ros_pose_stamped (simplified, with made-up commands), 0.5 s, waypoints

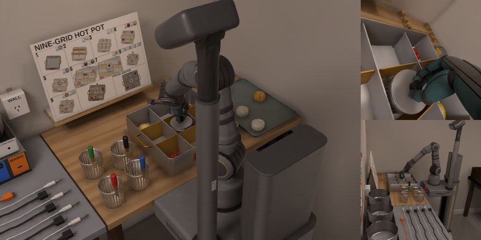R 415 -93 96, 0 0 -100, 50 -86 0, 15, tips 13 24 105, 20 52 106, 4 52 105. Base. Camera -649 624 1109, 65 -44 -62, -58 -81 -3
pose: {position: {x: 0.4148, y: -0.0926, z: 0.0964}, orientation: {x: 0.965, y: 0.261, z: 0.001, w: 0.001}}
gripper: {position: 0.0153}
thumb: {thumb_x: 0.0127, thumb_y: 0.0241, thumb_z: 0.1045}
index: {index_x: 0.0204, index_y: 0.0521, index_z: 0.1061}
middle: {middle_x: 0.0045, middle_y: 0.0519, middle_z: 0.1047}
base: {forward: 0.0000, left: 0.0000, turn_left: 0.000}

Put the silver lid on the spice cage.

pose: {position: {x: 0.4154, y: -0.0920, z: 0.0953}, orientation: {x: 0.965, y: 0.260, z: 0.001, w: 0.001}}
gripper: {position: 0.0286}
thumb: {thumb_x: 0.0125, thumb_y: 0.0162, thumb_z: 0.1046}
index: {index_x: 0.0205, index_y: 0.0614, index_z: 0.1050}
middle: {middle_x: 0.0045, middle_y: 0.0607, middle_z: 0.1048}
base: {forward: 0.0000, left: 0.0001, turn_left: 0.000}
